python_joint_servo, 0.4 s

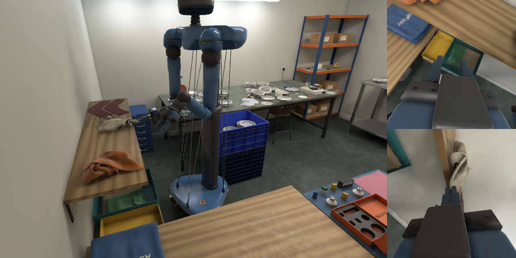R joints -54 2 100 -76 -73 -16, 506 19 1135, 95 -28 -17, 17 -4 99, 3. L joints 16 -5 136 10 -82 -10, 510 301 1177, 76 4 -64, 5 -100 0, 44. Torso joints 840. Base. Camera 973 1240 1676, -53 -73 -44, -80 60 -2
right.servo_j([-0.945, 0.031, 1.752, -1.322, -1.282, -0.285])
right.gripper.move(0.003)
left.servo_j([0.287, -0.081, 2.372, 0.181, -1.434, -0.175])
left.gripper.move(0.044)
torso.move(0.840)
base.move(0.000, 0.000, 0.000)

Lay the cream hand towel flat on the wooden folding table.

right.servo_j([-0.949, 0.028, 1.745, -1.325, -1.284, -0.272])
right.gripper.move(0.039)
base.move(0.000, 0.000, -0.001)
